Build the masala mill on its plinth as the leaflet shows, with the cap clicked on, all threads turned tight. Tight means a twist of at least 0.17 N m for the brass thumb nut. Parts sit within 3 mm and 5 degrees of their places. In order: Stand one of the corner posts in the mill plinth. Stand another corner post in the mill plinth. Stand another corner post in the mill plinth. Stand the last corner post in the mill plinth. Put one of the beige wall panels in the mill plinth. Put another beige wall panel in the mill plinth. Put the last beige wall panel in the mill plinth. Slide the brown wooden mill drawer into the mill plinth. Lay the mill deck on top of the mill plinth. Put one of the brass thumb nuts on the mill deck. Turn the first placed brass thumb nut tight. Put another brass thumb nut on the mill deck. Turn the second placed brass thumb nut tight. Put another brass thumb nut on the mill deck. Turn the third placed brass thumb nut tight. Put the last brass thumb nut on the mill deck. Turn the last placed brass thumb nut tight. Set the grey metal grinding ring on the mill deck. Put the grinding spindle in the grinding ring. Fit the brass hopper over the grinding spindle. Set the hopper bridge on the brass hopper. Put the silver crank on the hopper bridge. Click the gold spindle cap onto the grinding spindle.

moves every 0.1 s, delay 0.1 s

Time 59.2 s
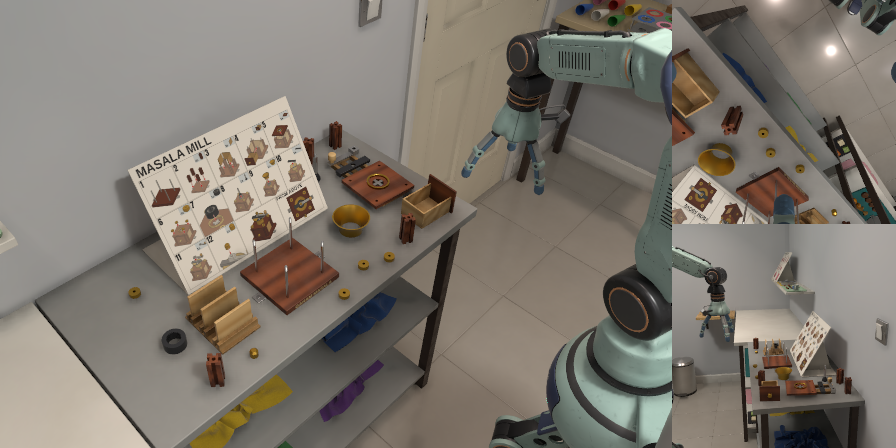C544 R588692494499600500465500406142t500418647i571541647m429541647e625604419

hold
Rt500498499i502501499m498501499
Rt500490495i509505495m491505495
Rt500481488i518510489m482510489
Rt500476482i521512484m479512484
Rt500482485i517510486m483510486
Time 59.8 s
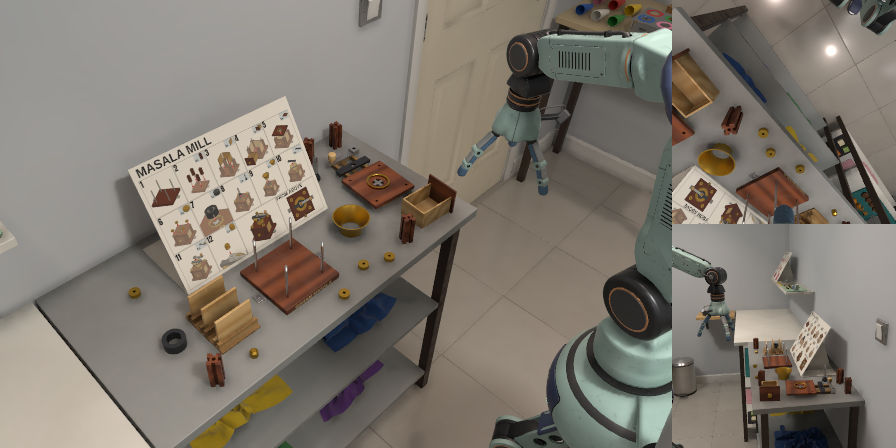C544 R588692494499600500465500406142t500400636i586549638m414549638e625604419

hold
hold
hold
hold
R500496500
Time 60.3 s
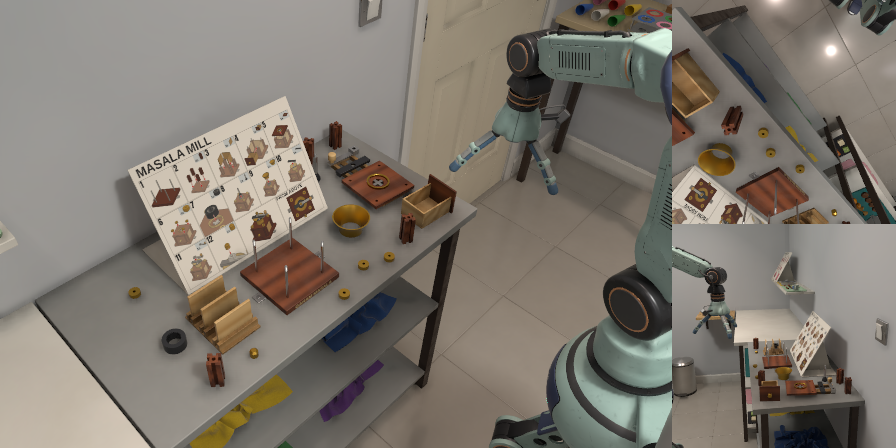C544 R588692494499600500465500406142t500391627i595555629m405555629e625604419

R499489500e501490500
R499482501e501480501
R498481501e501475502
R499487500500500500500e501479502
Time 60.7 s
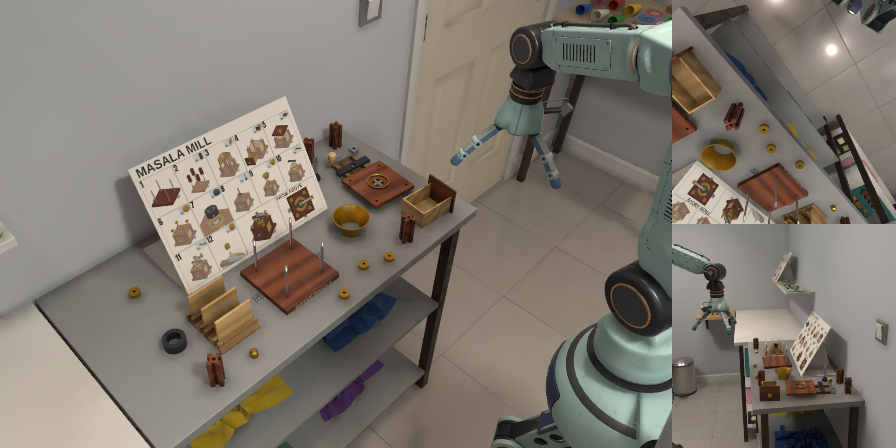C544 R588686494499600500465500406142t500391627i595555629m405555629e625597419

R501495500500500500500
R503501499
hold
hold
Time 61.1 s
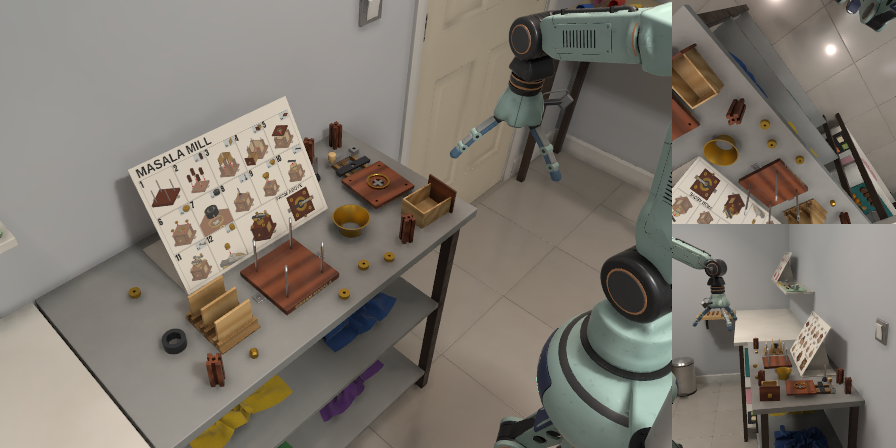C544 R588684494499600500465499406142t500391627i595555629m405555629e625595419

hold
hold
B506500493
B517499479
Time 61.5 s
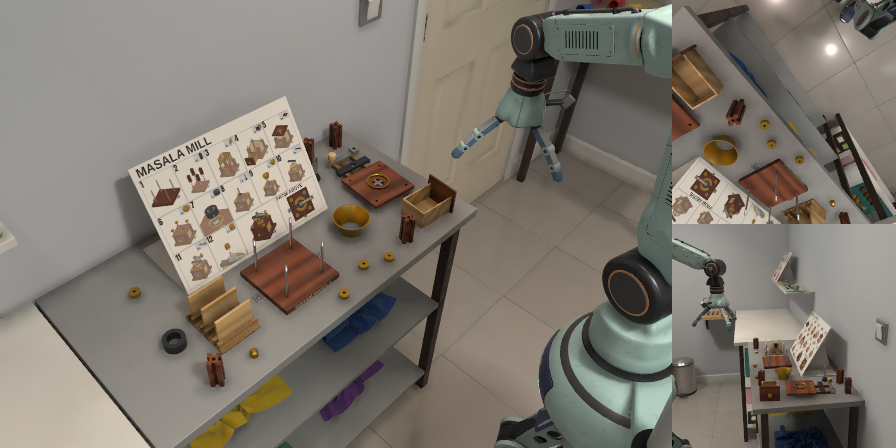C544 R588684494499600500465500406142t500391627i595555629m405555629e624595419

B529497463
B540496449
B548495439
B553494433
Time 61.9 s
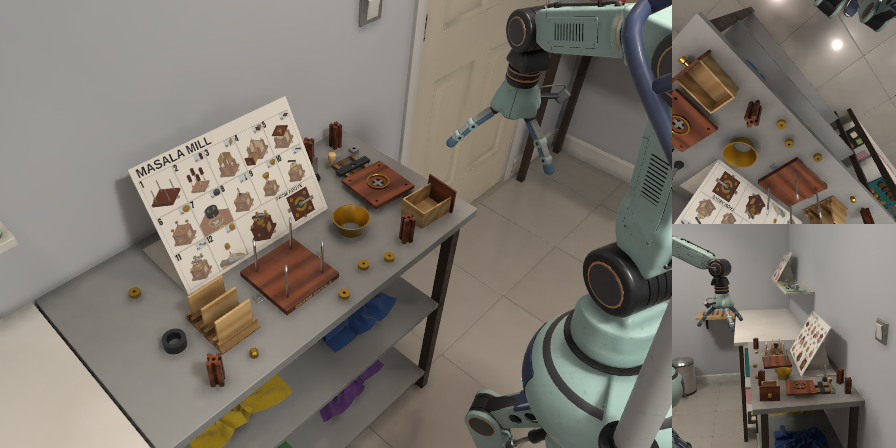C544 R586684504499600500454500411142t500391627i595555629m405555629e611595427

B555493430
B553493432
B548494438
B540496448
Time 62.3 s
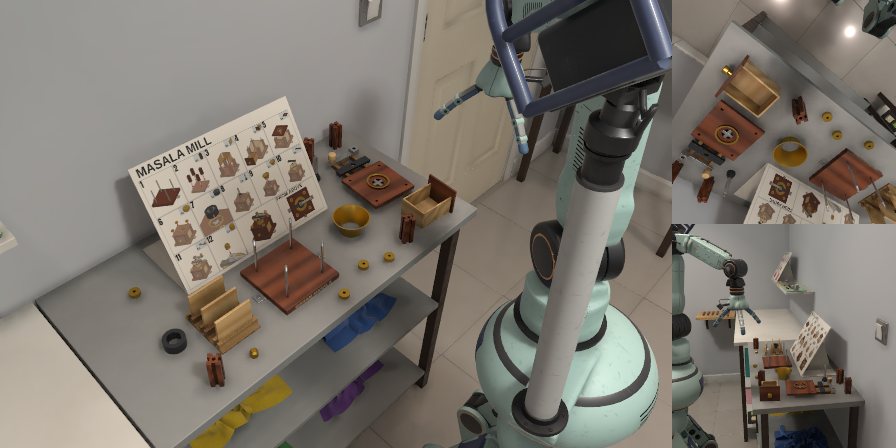C544 R583684524499600500436499423142t500391627i595555629m405555629e593595443

B530497460
B519498475
hold
hold
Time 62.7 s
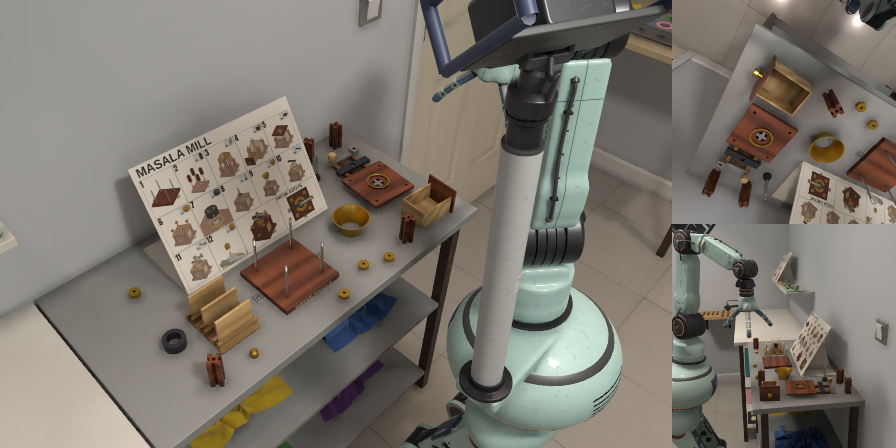C544 R584684534499600500428499430142t500391627i595555629m405555629e586595450

hold
hold
hold
hold
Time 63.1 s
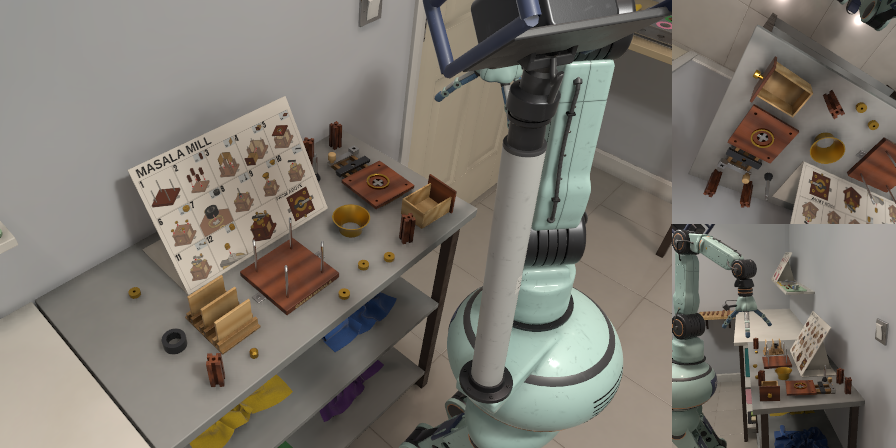C544 R585684533499600500429500430142t500391627i595555629m405555629e587595450

hold
R500499499t500501501i499499501m501499501
R494492497500501500500t500512510i489493508m511493508
R487486495500502500500
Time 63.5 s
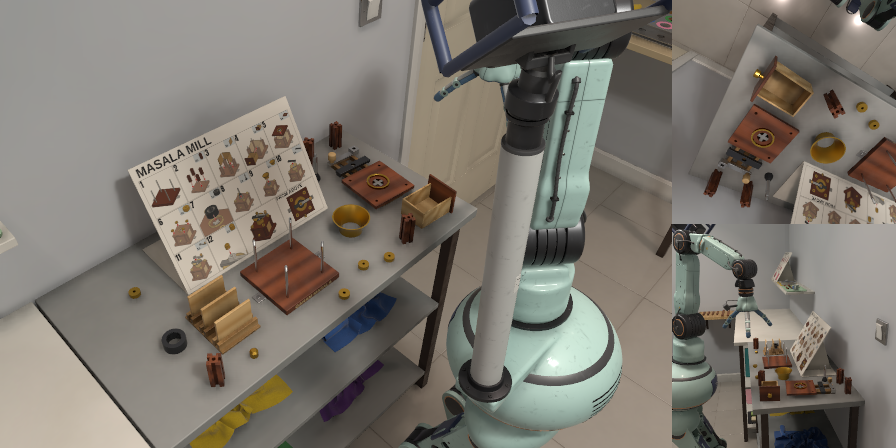C544 R585683533499600500429500430142t500392628i595554629m405554629e587595449

R480488491500503500500t500512509i490494507m510494507
R475494488500504500500t500513509i491496506m509496506
R473497487500505500500t500511508i488494509m512494509
R472499488500505501500t500510507i489494508m511494508
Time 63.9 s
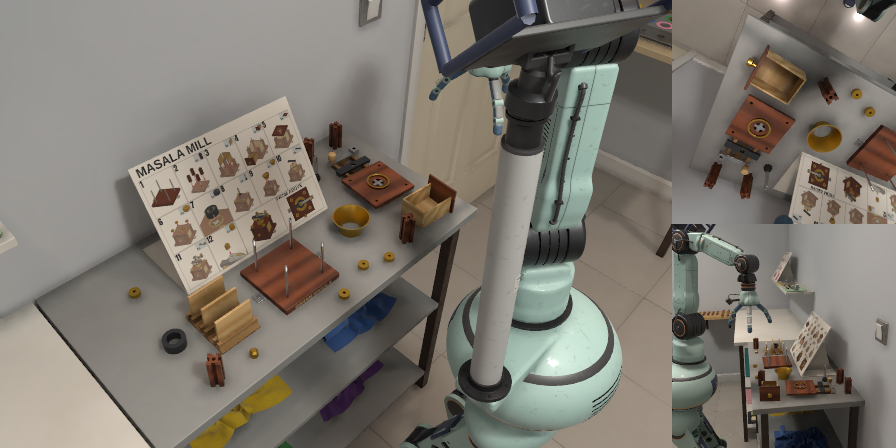C544 R575679528500600500425500434142t500408641i582547639m418547639e588594444

R472500488500504501500t500509504i490494506m510494506
R472501488500504500500t500509502i489494503m511494503
R473505488500505500500t500508501i490494502m510494502
R475510488499505501500i488493501m512493501
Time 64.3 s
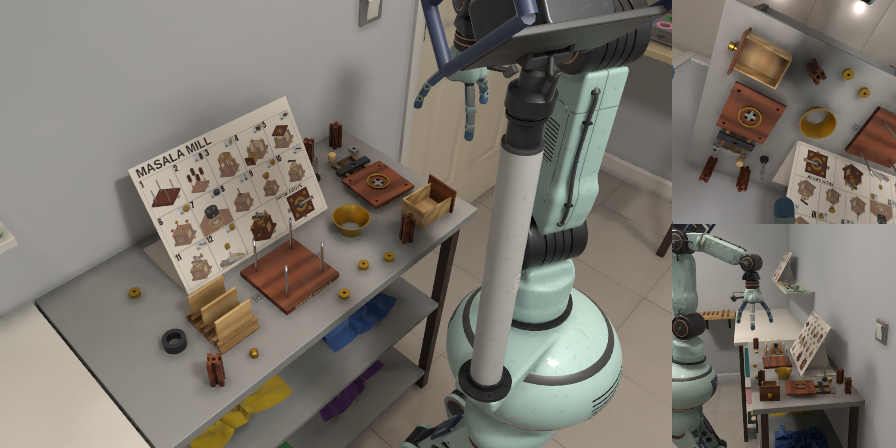C544 R563679523500600501420501439142t500420646i568539646m432539646e590594443

R478515489499505501500t500503500i490494500m510494500
R480520491500505501500t500505500i490494500m510494500
R483524493500504501500t500510500i490494500m510494500
R486526494500504500500t500510500i490494500m510494500
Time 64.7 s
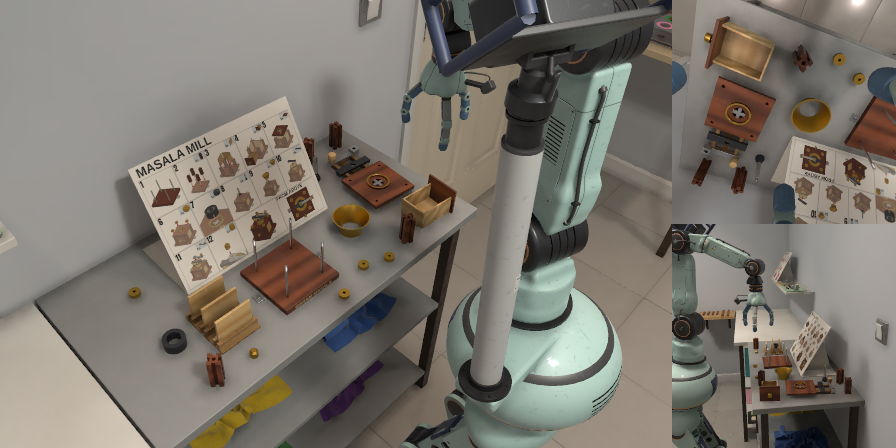C544 R554687518500600500416500446118t500427647i555532647m445532647e590594445

R489528495500505500500t500510500i490494500m510494500
R491529496500505501500t500508500i490494500m510494500
R493529497500505501500t500509500i490494500m510494500
R494529497500505500500t500509500i490494500m510494500
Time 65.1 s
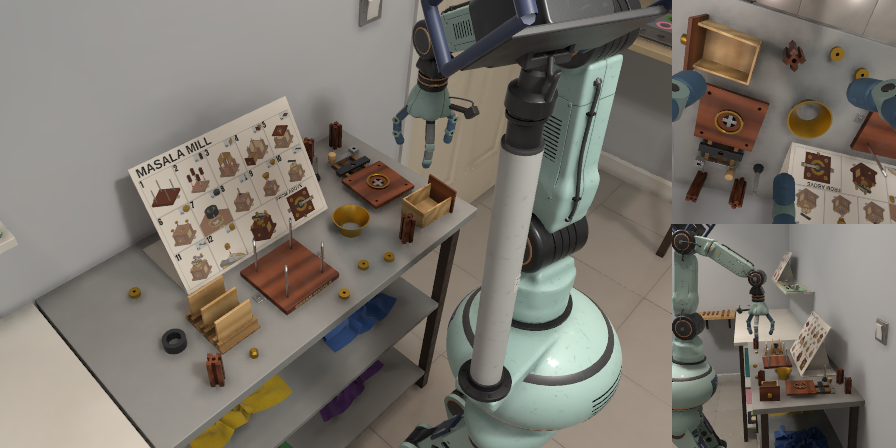C544 R549699516500600500412500452091t500439647i544525647m456525647e587595451

R495530497500504500500t500510500i490494500m510494500
R495530498500504500500t500510500i496498500m504498500
R496530498500505500500t500509500i495497500m505497500
R497531499500505501500t500512500
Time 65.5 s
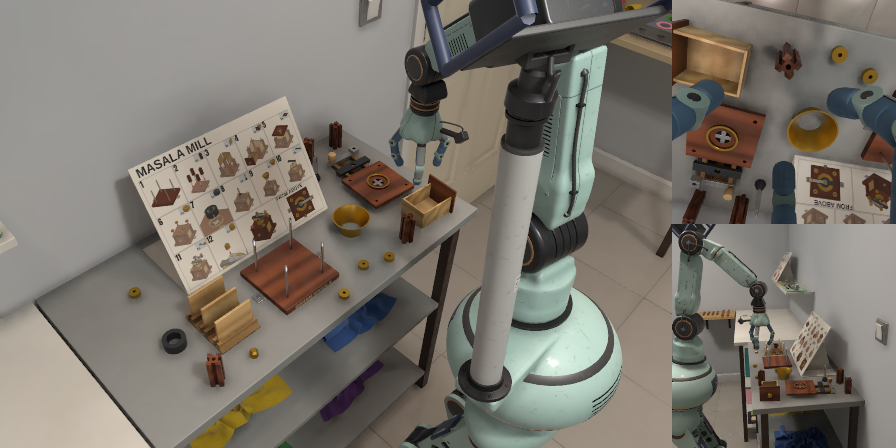C544 R547712515500600500409500458069t500451647i534520647m466520647e582596458

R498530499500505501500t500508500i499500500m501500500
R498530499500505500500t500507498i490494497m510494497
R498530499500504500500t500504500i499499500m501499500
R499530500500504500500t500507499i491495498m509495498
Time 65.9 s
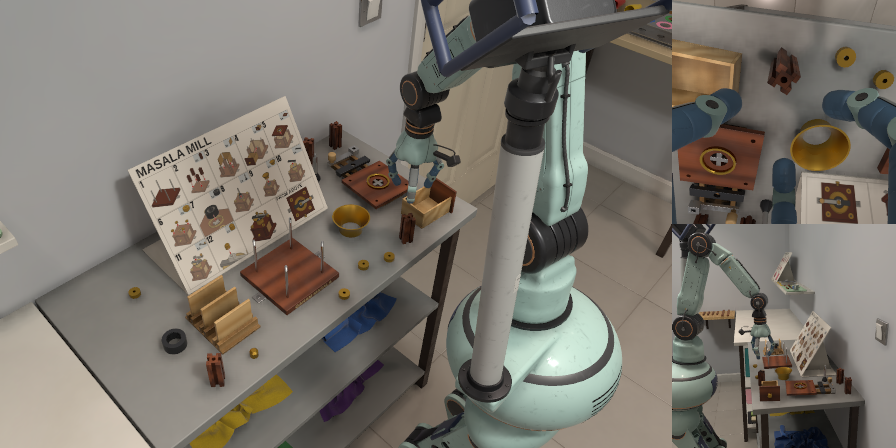C544 R546726515500600500406500465053t500462646i529517646m471517646e576599467

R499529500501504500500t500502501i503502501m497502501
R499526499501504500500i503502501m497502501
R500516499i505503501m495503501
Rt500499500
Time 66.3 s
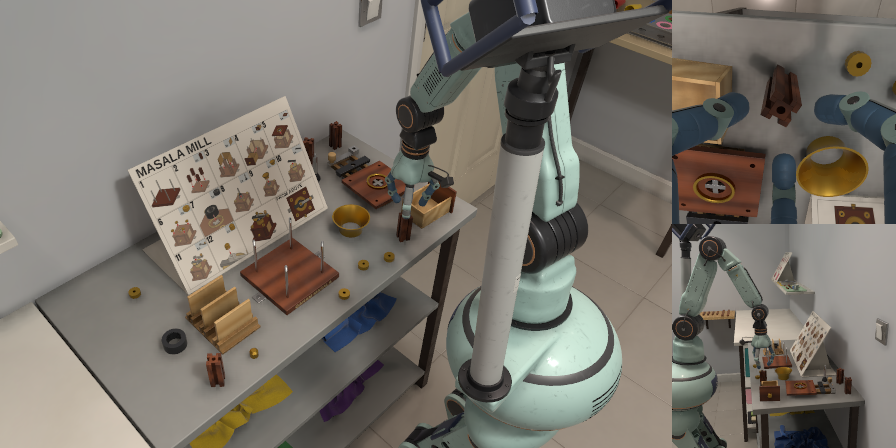C544 R546738514500600500404500471053t500465647i529517646m471517646e571602475

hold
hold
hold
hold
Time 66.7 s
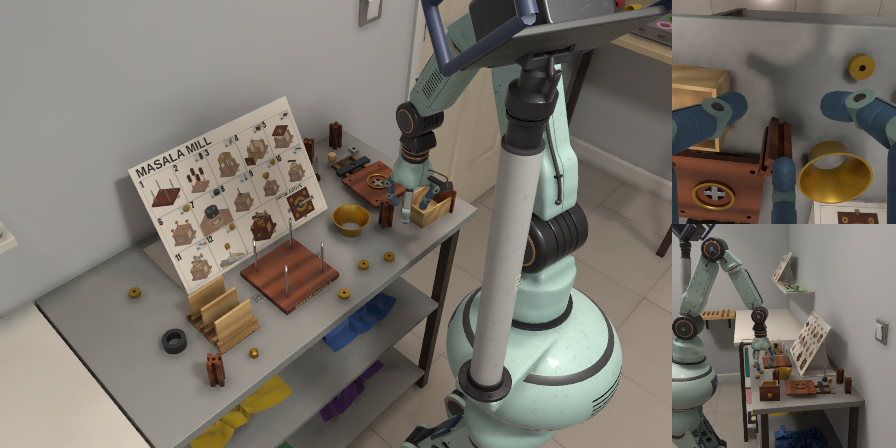C544 R546738514500600500404500471056t500464647i531518647m469518647e571602474

R496491505
R490483512500499500500
R481488523500498500500
R475498531500497500500
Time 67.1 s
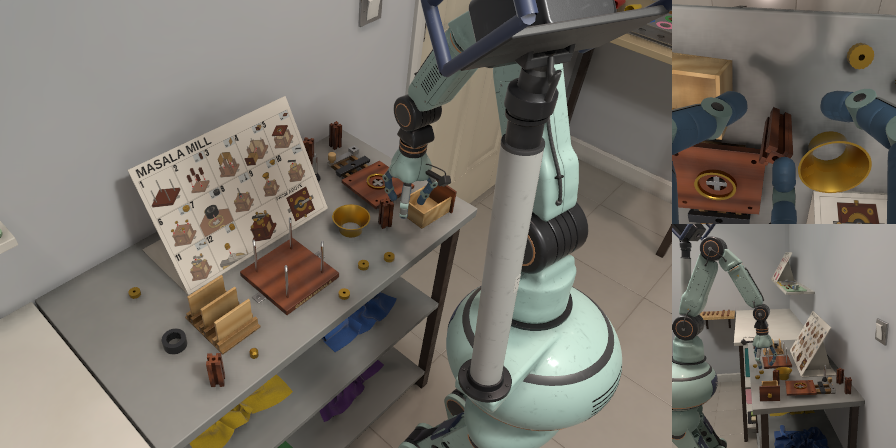C544 R543734518500600500405500470056t500464647i531518647m469518647e570602475

R478509527499497500500
R485516518500497501500
R493512508
hold
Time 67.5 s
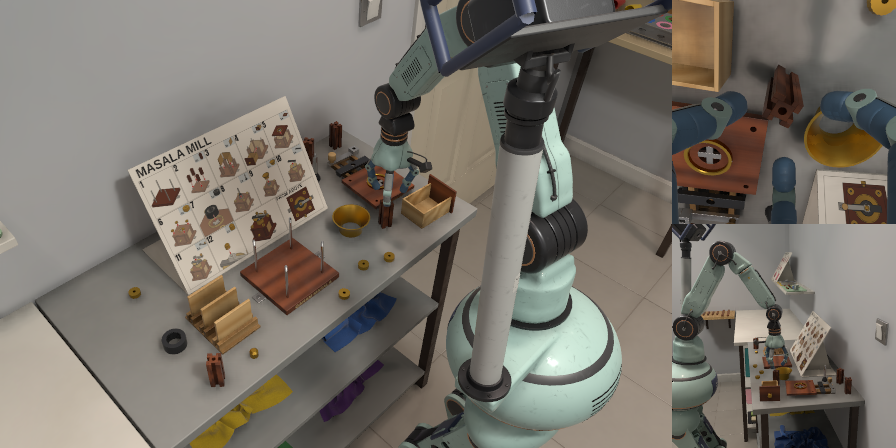C544 R534738528500600499406500466056t500464647i531518647m469518647e565608483

hold
hold
hold
R500509499500500499500t500502500i498499500m502499500
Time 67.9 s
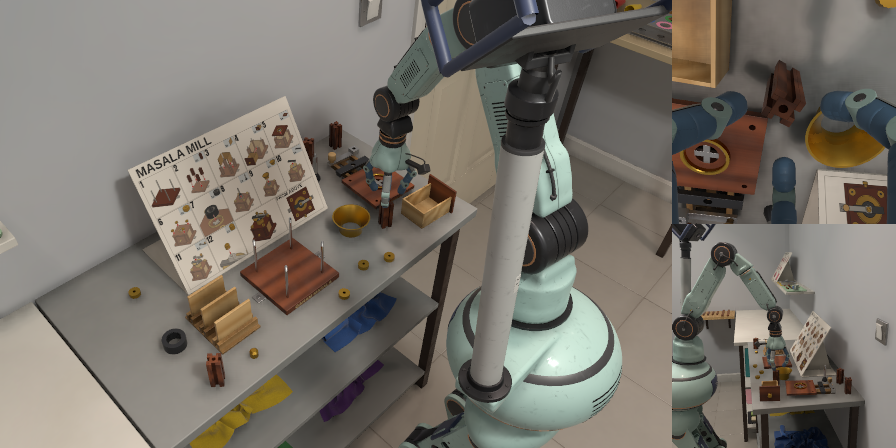C544 R534738528499600500406499466056t500464647i531518647m469518647e565607483

R500518499t500505499i494496499m506496499
R500521499t500501500i498499500m502499500
R500520499t500505499i494497498m506497498
R500512500t500501500i498499500m502499500
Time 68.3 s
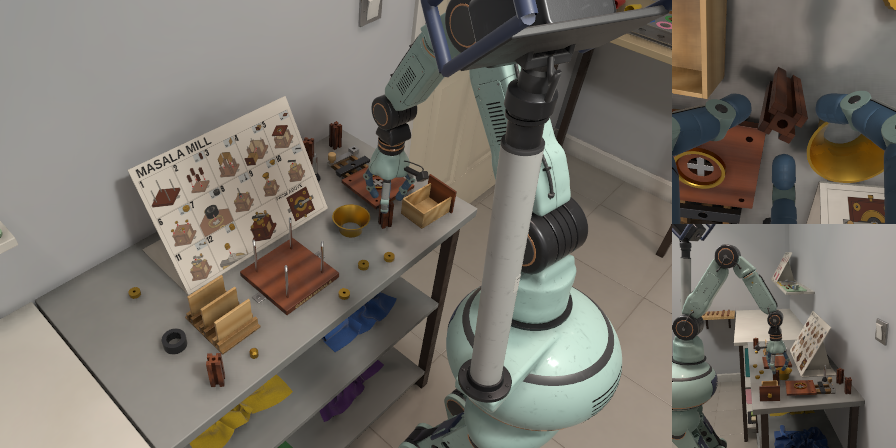C544 R534745528500600500406500466049t500467646i528516646m472516646e561611487

R500504500t500504499i495497499m505497499
Rt500499501i502501501m498501501
Rt500503501i498498501m502498501
Rt500503501i498498501m502499501
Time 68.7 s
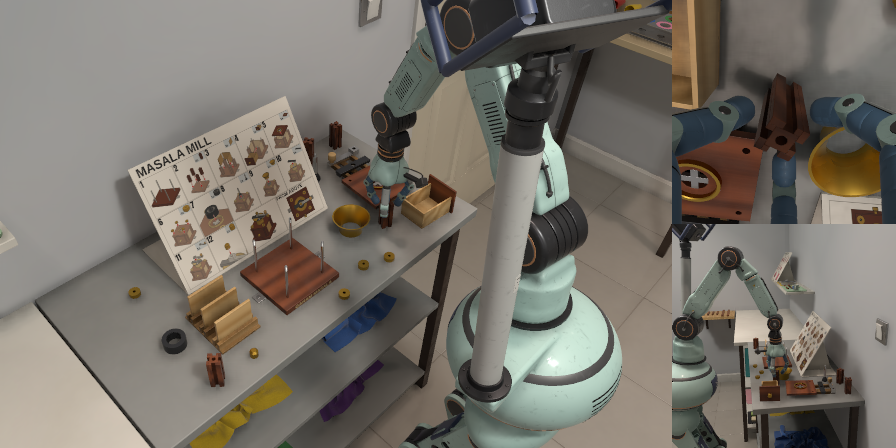C544 R534748528500600500406500466043t500469646i525515646m475515646e561612488

Rt500505500
Rt500505500i496498500m504498500
Rt500505500i495498500m504498500
Rt500505500m504497500
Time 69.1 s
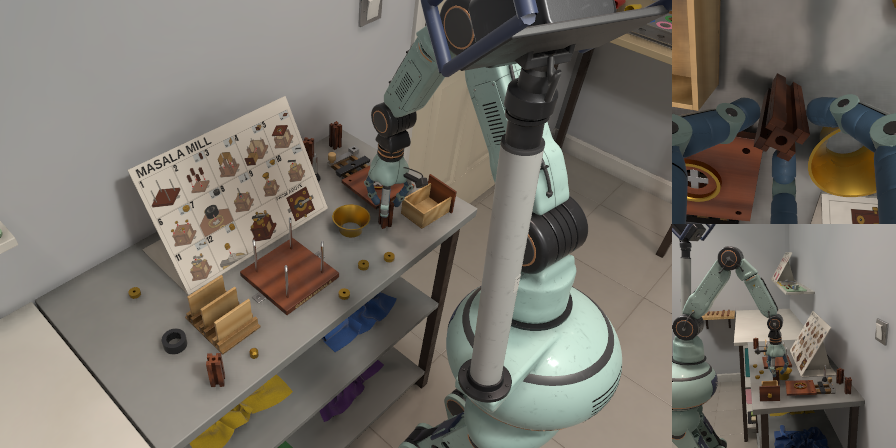C544 R534747528500600500406500466034t500475647i522512647m478513647e561612488

Rt500505500i495498500m504497500
Rt500505500i499500500m501500500
Rt500502499i497498499m503499499
Rt500504498i493496497m507496497
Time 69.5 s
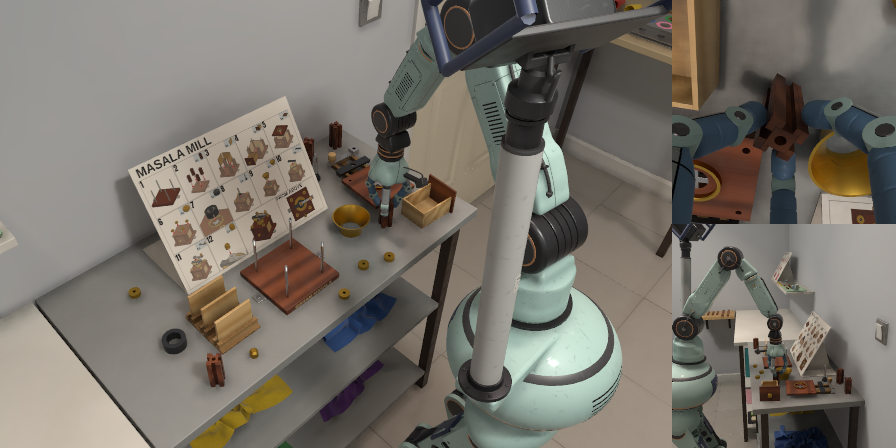C544 R534747528500600500406500466028t500480647i520511647m480511647e561612488

hold
Rt500504499i492496497m508496497
Ri493497497
hold
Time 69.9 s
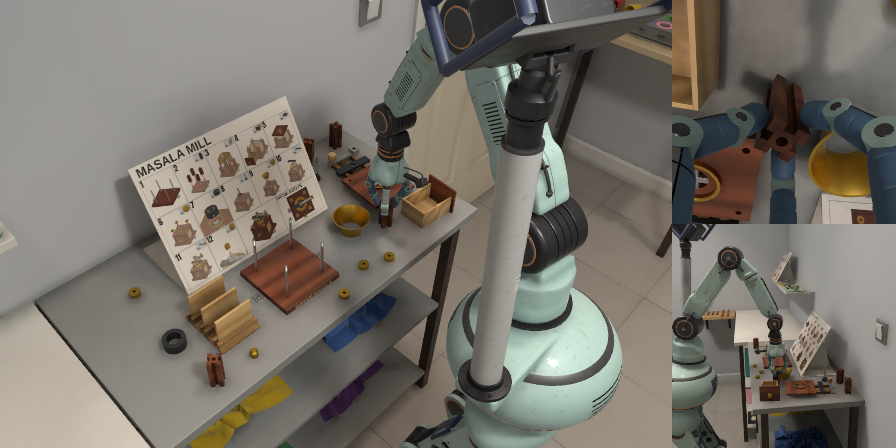C544 R534748528500600500406500466026t500480646i519510647m481510647e561612488

Rm507497497
R500498500
R500486500500499500500
R499471499500497500500
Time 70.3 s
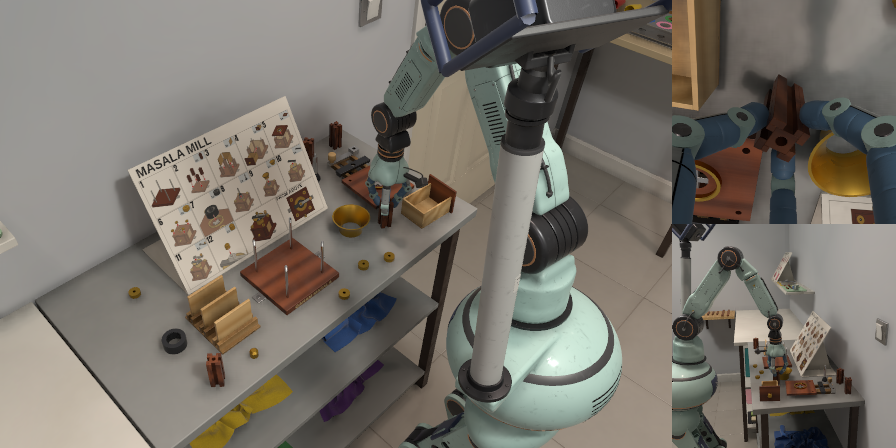C544 R534747528500600500406500465026t500480647i519510647m481510647e562611486

R498458497500495500500
R495451494500493500500
R490449489500492500500
R486451484499492500500
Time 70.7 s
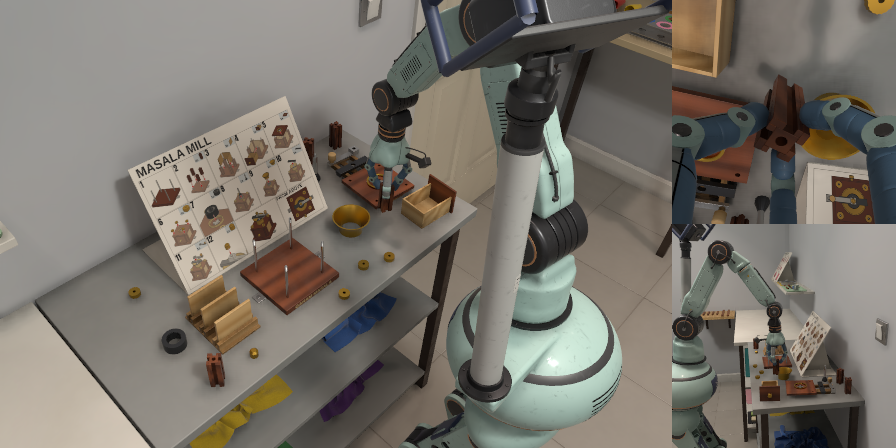C544 R533728526500600500409500458026t500480647i519510647m481510647e569602474

R479458477499492500500
R473467471500492500500t500504498i493498497m508498497
R468478466500492500500
R465488463499492500500
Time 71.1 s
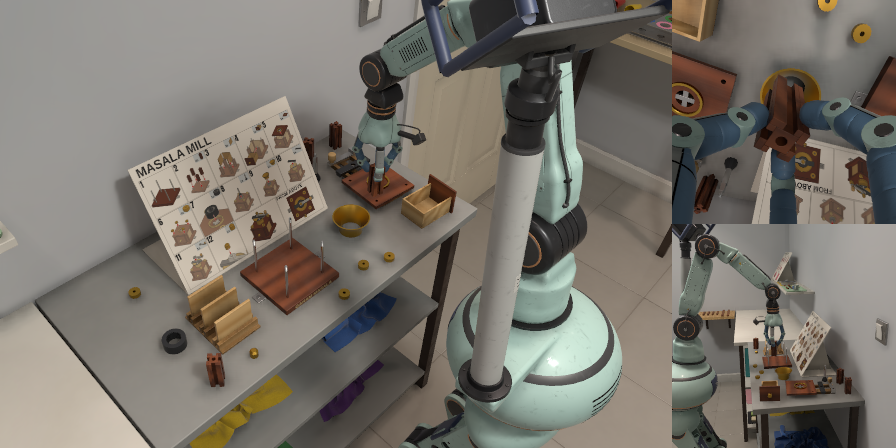C544 R523711515500600501415500447026t500480646i519510647m481511647e574598463

R463495461499492500500
R463499460499492500500
R463501460499492501500
R464502461499492501500
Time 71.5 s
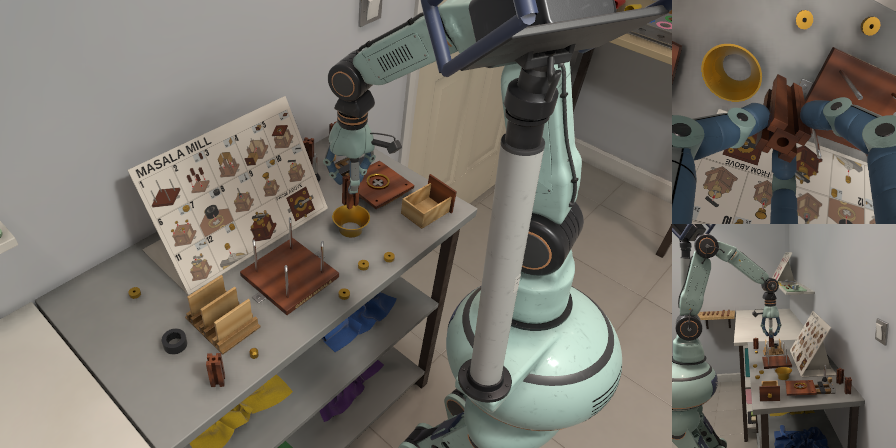C544 R507708497501600500423501437026t500481646i519511647m481511647e570599460

R470505467499493501500
R477506475499495501500
R487505486
Rt500503499i492499498
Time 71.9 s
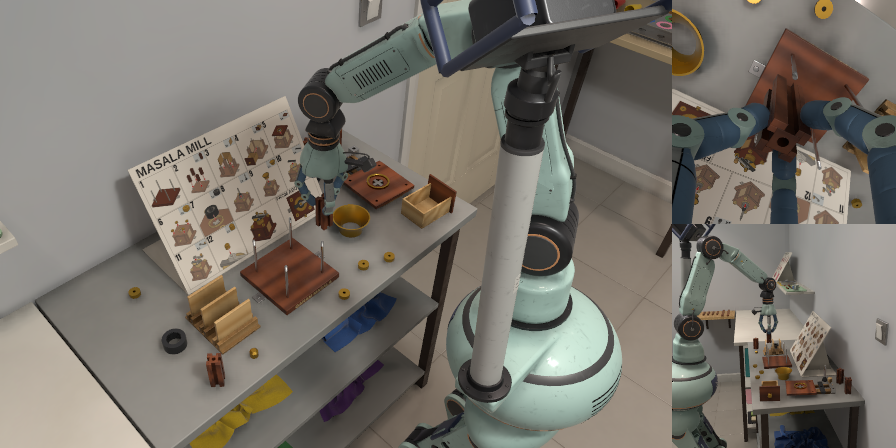C544 R496710484500600500429500430026t500481646i519511647m481511647e564600459

R500501500500500500500
hold
hold
R501504500499500501500
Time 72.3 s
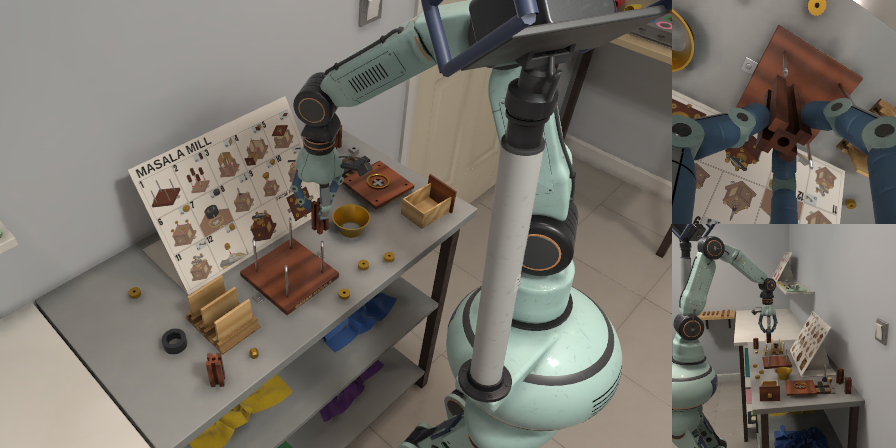C544 R495711484500600500429500430026t500481646i519511647m481511647e564600459

R502509500
R503511499499499500500
R503511499
R503511499500499501500
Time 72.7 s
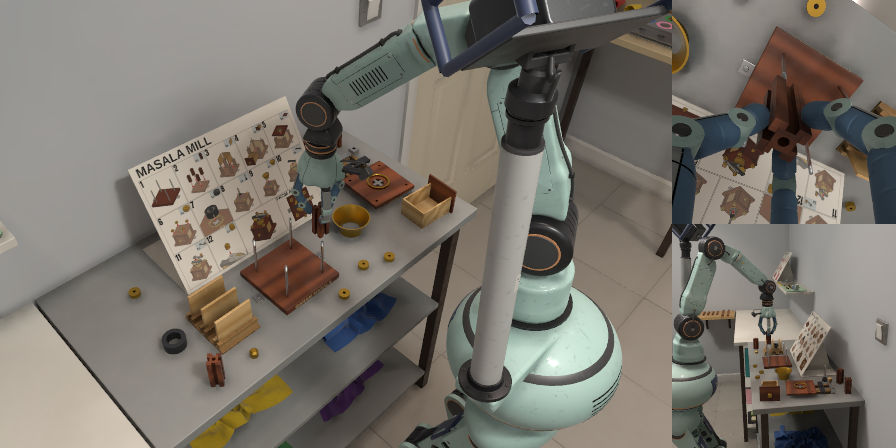C544 R496714483500600499429499429026t500481646i519511647m481511647e563601460

R502510499
R502506499
R500502500499500500500
hold
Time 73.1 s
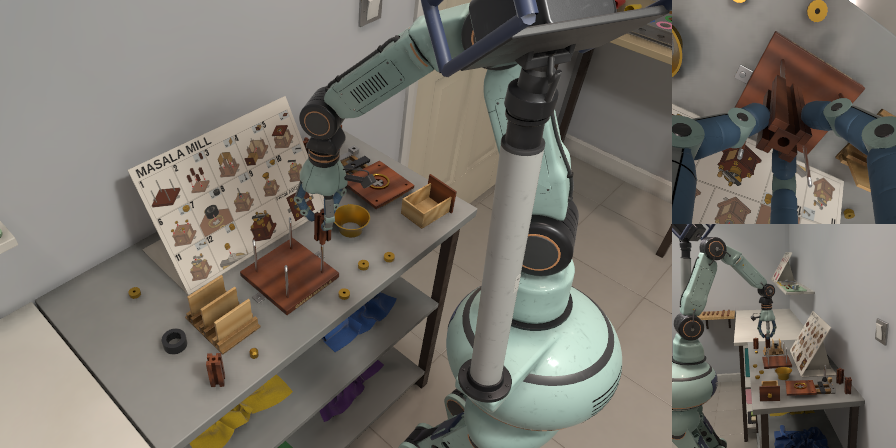C544 R497718483499600499430498429026t500481646i519511647m481511647e562601460

hold
hold
R499502499500500499500
R499505500t500502499i491497496
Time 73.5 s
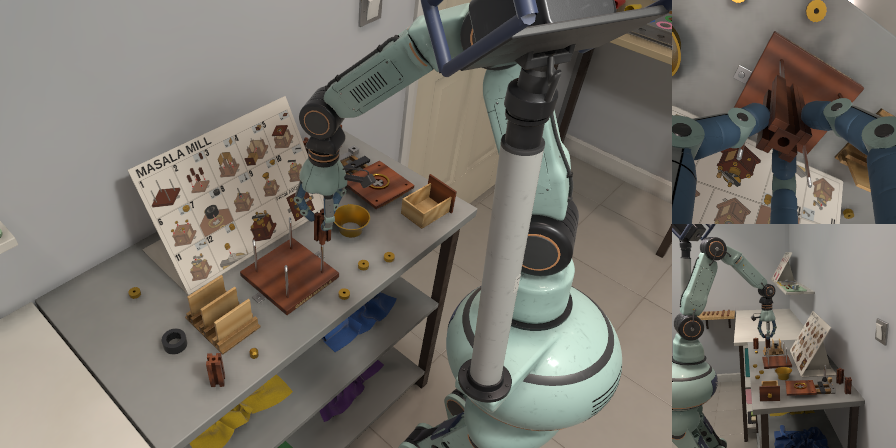C544 R497718483499600498430498429026t500481646i519511647m481511647e561602461

R499507500
R500508500
R501508500
R501508500
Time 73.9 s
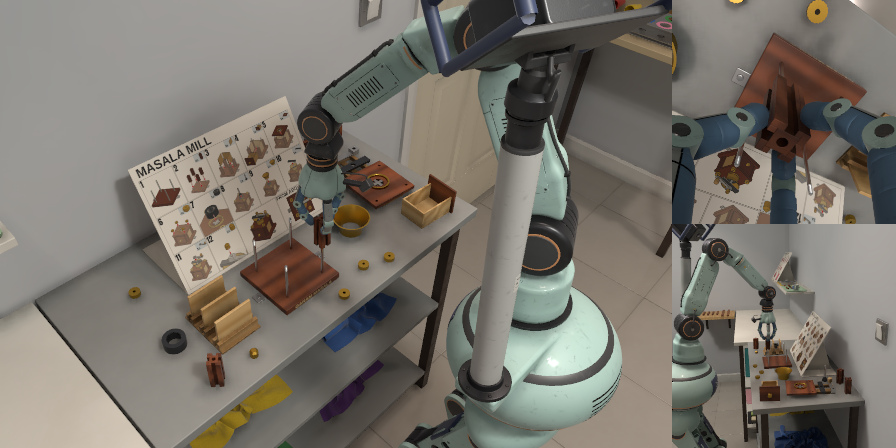C544 R497721483500600498430498429026t500480646i518511647m481511647e559603462

R500508500
hold
R500503500
hold
Ri492498498m508499498
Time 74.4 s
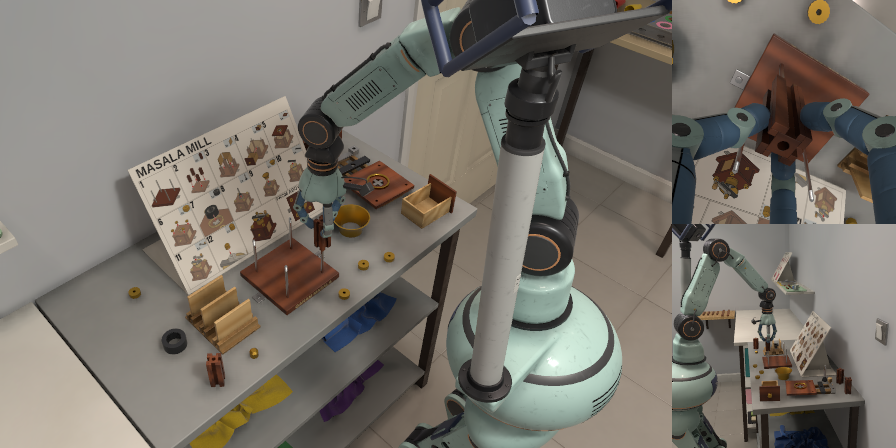C544 R496723483499600498430498429025t500481646i518511646m481510646e558603462

hold
R502502499500499501500
R504502498500499502500
R503504499t500501500
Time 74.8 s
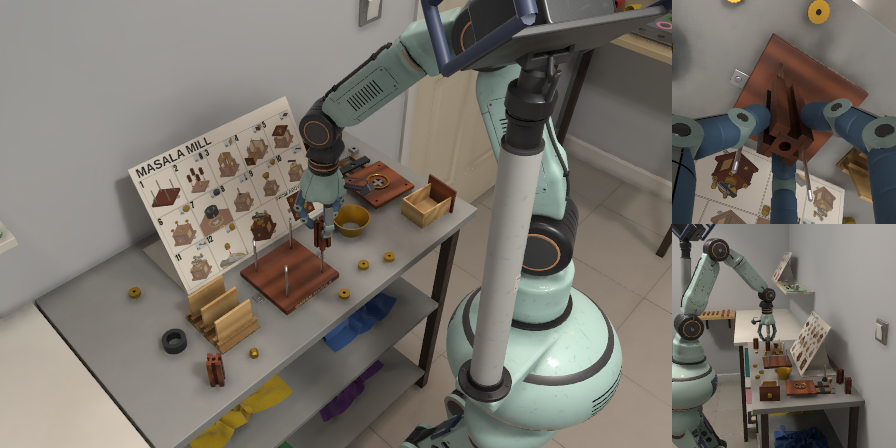C544 R497723483498600498430497428026t500481646i518511647m481511647e559602462

R501505500
R500504500
hold
hold
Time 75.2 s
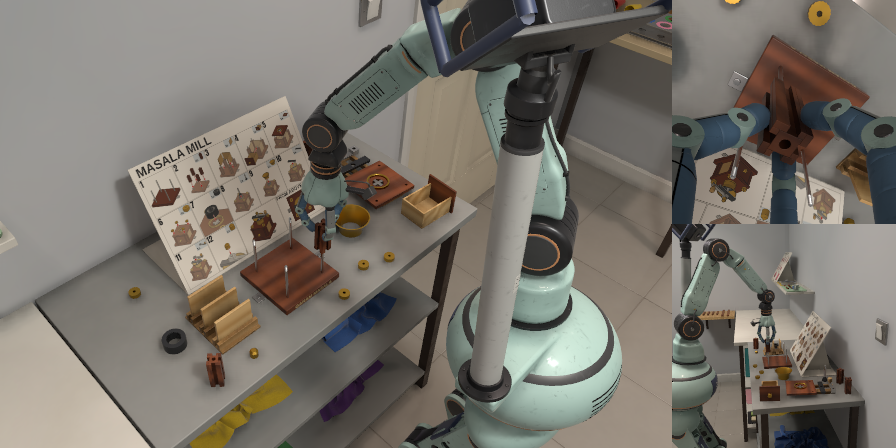C544 R497725483498600498430497428026t500481646i518511647m481511647e559603462

hold
hold
R499507501
R497516501
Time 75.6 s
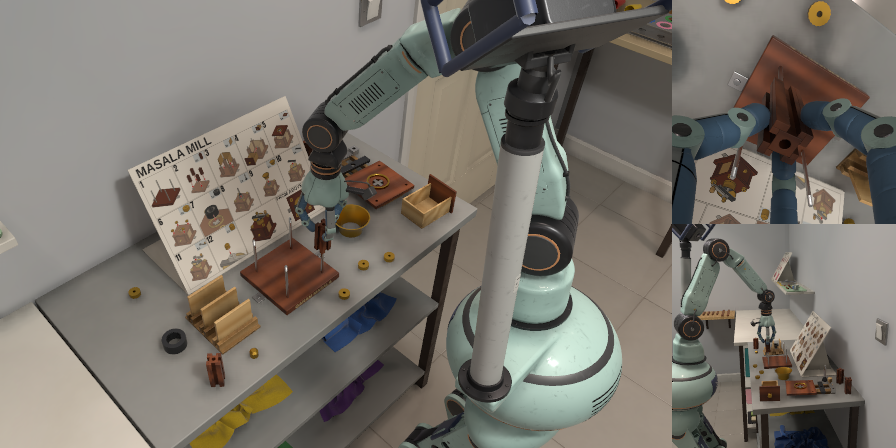C544 R497726483498600498430497428026t500481646i518511647m481511647e558603462

R498524501
R499528500
R500529500
R500528500
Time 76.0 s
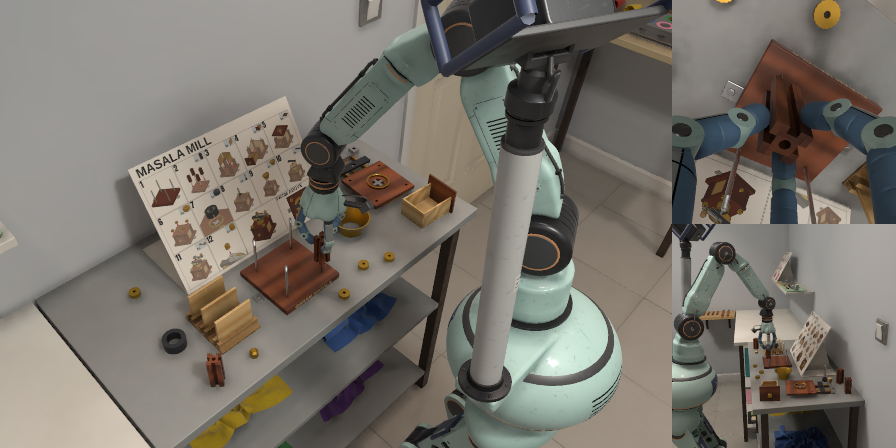C544 R497738483498600498430497428026t500481646i518511647m481511647e550608465

R500521500
R500514500
R500507500
hold
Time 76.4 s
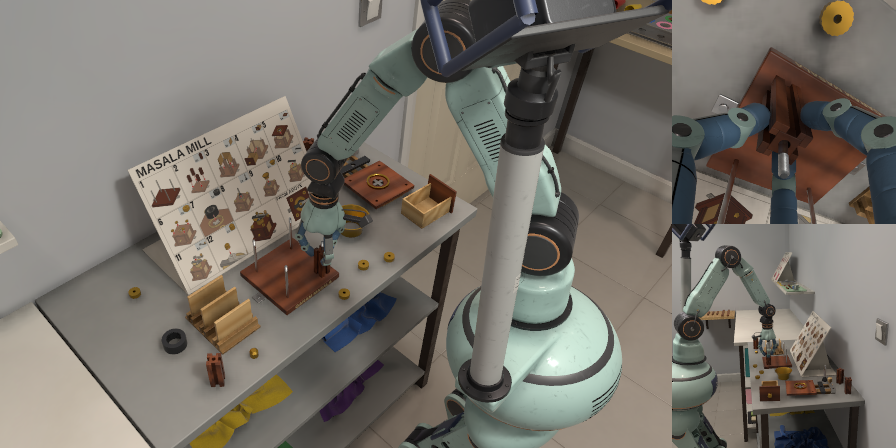C544 R497744483498600498430497428026t500481646i518511647m481511647e546611467

hold
Rt500501500i496499499m504499499
Rt500499500i499500500m501500500
Rt500498500i502501500m498501500
Rt500496500i504502500m496503500
Rt500491500i508505499m493505499
hold
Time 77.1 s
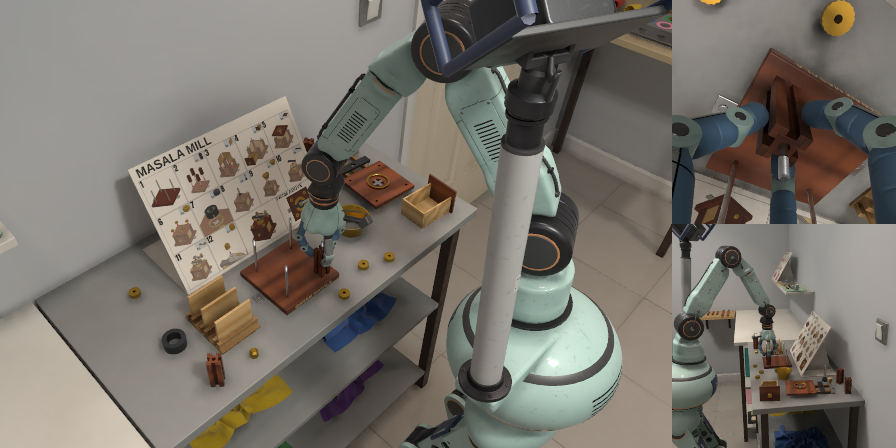C544 R497745483498600498430497428032t500478646i521512647m478512647e546611467

Rt500494500i504502500m497502500
hold
hold
hold
R500487500
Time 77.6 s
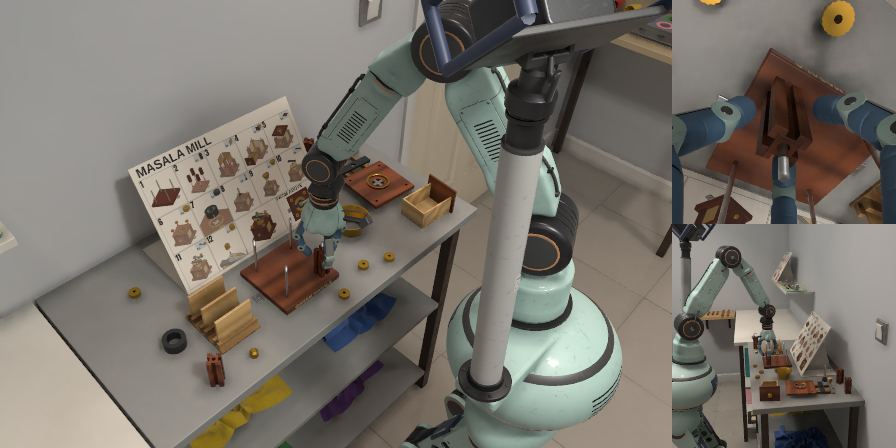C544 R497744483498600498430497428044t500470646i526515647m474515647e546611467

R499473499t500494500i505503500m495503500
R494466491500504500500
R486467481500508500500
R477475470500510499500
